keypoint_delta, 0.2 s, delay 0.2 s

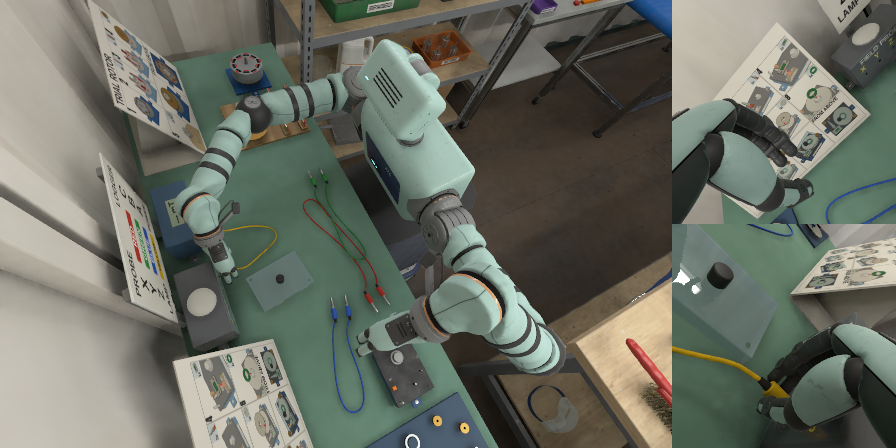R -185 814 251, -3 100 -1, 43 0 -90, 13, tips 14 27 104, 19 52 106, 3 53 106. L 128 569 66, 0 100 0, 90 0 43, 23, tips 13 -21 105, 18 -57 105, 4 -57 105. Base. Camera 859, 9 90 43, 99 -10 0

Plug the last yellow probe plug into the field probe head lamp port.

R508499503511501492500501516t500515495i499489496m500493497 L501500501503499501495499497t500500500i500500500m500500500 B500500500
